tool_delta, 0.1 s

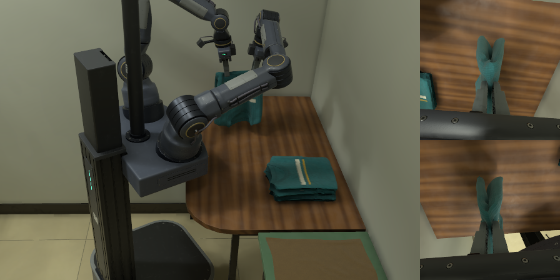R 204 880 1761, -17 99 -2, 5 -1 -100, 7. L 96 882 1756, 17 99 1, -5 0 100, 7. Base. Camera 1163, 2 57 82, 100 -3 0

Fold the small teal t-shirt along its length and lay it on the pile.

R498501491501500502499 L498500490500499501499 B500500500
